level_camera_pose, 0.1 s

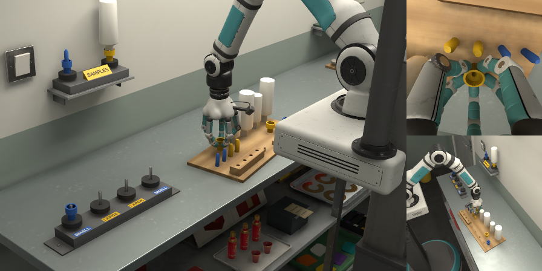R 83 809 1698, 7 100 1, -98 7 -19, 25, tips 0 -21 145, 19 -5 147, 12 16 146, -13 17 146, -19 -6 146. Base. Camera 865, 2 42 91, 100 -4 0
R521702675507600501402507481025t500500500i500500500m500500500r500500500l500500500 B500500500

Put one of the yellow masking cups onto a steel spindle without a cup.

R519701673507600501402507481011t500518489i471508480m483477481r518477481l528510480
